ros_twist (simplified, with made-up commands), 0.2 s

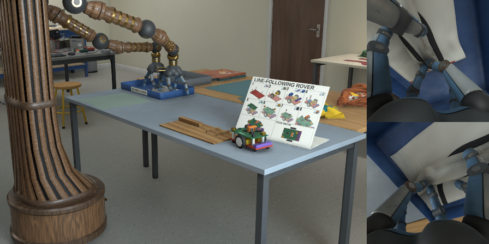R 836 -137 815, 0 0 -100, 96 30 0, 0, tips 0 -12 181, 116 0 177, 0 7 183, -116 0 177. L 836 53 815, 0 0 -100, -97 -24 0, 0, tips 0 7 179, 116 0 177, -1 -11 181, -116 0 177. Base. Camera -1114 -2597 1467, 61 74 -27, 77 -64 -1

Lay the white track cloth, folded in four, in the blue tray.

right_twist: {linear: {x: 0.010, y: -0.003, z: -0.007}, angular: {x: 0.00, y: 0.00, z: 0.00}}
right_gripper: {position: 0.000}
right_thumb: {thumb_x: 0.000, thumb_y: 0.000, thumb_z: 0.000}
right_index: {index_x: 0.000, index_y: 0.000, index_z: 0.000}
right_middle: {middle_x: 0.000, middle_y: 0.000, middle_z: 0.000}
right_ring: {ring_x: 0.000, ring_y: 0.000, ring_z: 0.000}
left_twist: {linear: {x: 0.005, y: 0.000, z: -0.007}, angular: {x: 0.00, y: 0.00, z: 0.00}}
left_gripper: {position: 0.000}
left_thumb: {thumb_x: 0.000, thumb_y: 0.000, thumb_z: 0.000}
left_index: {index_x: 0.000, index_y: 0.000, index_z: 0.000}
left_middle: {middle_x: 0.000, middle_y: 0.000, middle_z: 0.000}
left_ring: {ring_x: 0.000, ring_y: 0.000, ring_z: 0.000}
cmd_vel: {linear: {x: 0.000, y: 0.000}, angular: {z: 0.00}}
